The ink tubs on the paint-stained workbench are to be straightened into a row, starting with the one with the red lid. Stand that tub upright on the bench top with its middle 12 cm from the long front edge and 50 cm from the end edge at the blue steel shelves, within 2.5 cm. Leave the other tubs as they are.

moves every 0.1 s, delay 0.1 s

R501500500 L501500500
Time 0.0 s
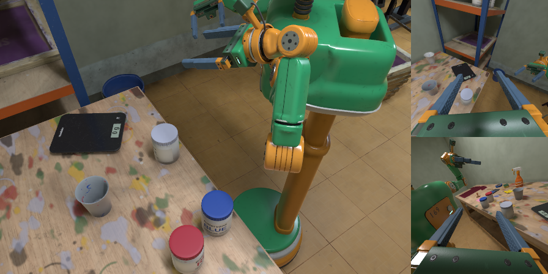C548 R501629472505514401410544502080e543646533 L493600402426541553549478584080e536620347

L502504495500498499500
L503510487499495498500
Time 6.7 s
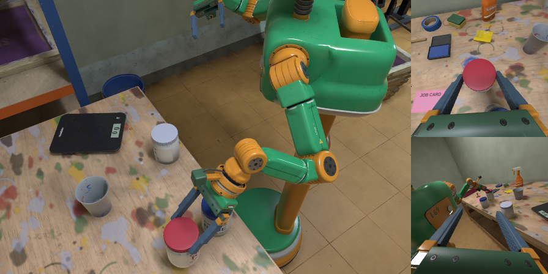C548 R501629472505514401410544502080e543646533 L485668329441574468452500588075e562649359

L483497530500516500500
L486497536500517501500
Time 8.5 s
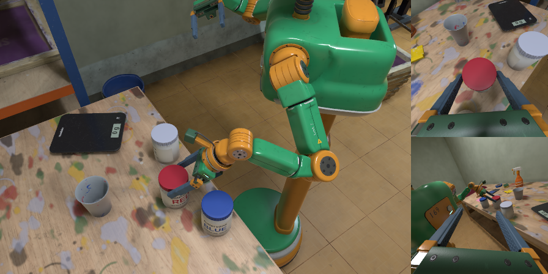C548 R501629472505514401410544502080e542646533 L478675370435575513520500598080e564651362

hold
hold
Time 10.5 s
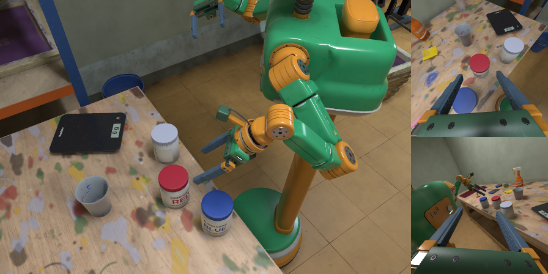C548 R501629472505514401410544502080e543646533 L495655366435575513520500598080e572644361

hold
hold
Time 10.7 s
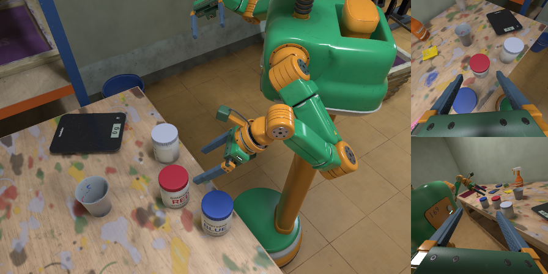C548 R501629472505514401410544502080e543646533 L495655366435574513520500598080e572644361

hold
hold
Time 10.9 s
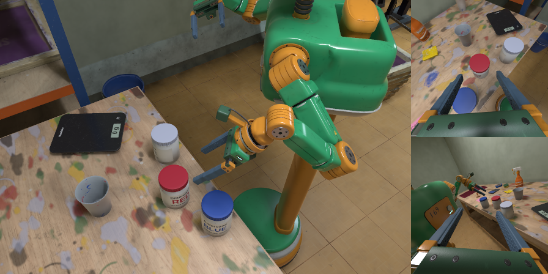C548 R501629472505514401410544502080e543646533 L495655366435574513520500598080e572644361

hold
hold
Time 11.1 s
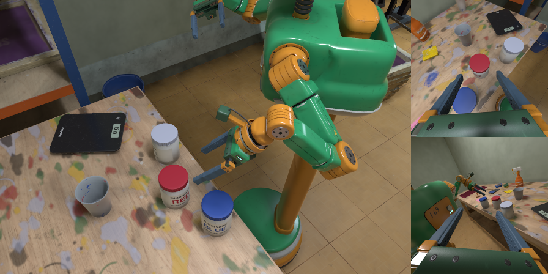C548 R501629472505514401410544502080e543646533 L495655366435574513520500598080e572644361

done
